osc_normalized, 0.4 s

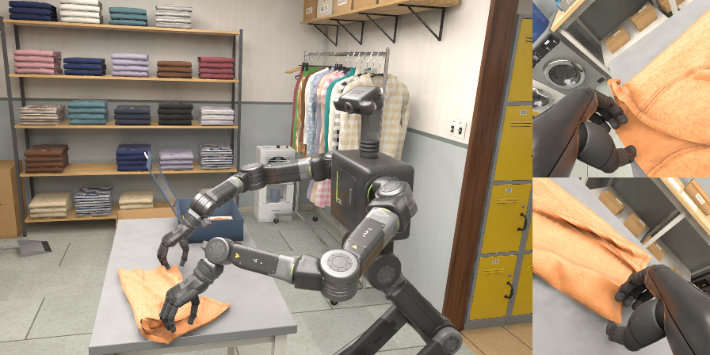R 639 -113 26, 0 0 -100, 98 18 0, 33, tips 15 23 124, 21 71 125, 4 71 125, -12 72 122, -28 74 109. L 636 251 36, 0 0 -100, -99 -12 0, 33, tips 15 -23 125, 21 -71 126, 4 -71 125, -12 -72 122, -27 -74 109. Base. Camera 683 1308 713, -23 -94 -26, -97 23 4

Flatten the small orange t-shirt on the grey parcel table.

[0.000, 0.001, -0.020, 0.000, 0.000, 0.000, 0.31, 0.000, 0.000, 0.000, 0.000, 0.000, 0.000, 0.000, 0.000, 0.000, 0.000, 0.000, 0.000, 0.000, 0.000, 0.000, -0.002, 0.004, -0.070, 0.000, 0.000, 0.000, 0.31, 0.000, 0.000, 0.000, 0.000, 0.000, 0.000, 0.000, 0.000, 0.000, 0.000, 0.000, 0.000, 0.000, 0.000, 0.000, 0.000, 0.000, 0.000]
